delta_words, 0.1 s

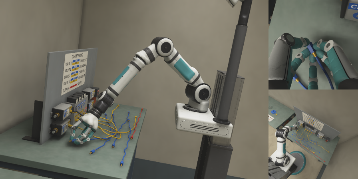R -209 535 1287, -44 78 -44, 55 62 56, 17, tips 0 -27 145, 13 -4 146, 7 9 145, -7 9 145, -12 -4 146. Base. Camera 565, 3 19 98, 99 -15 0

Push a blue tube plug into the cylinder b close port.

R up 1 tipnear 1 tipleft 1 close 15t500512495i480507487m489487489r511487489l519506488 B500500500
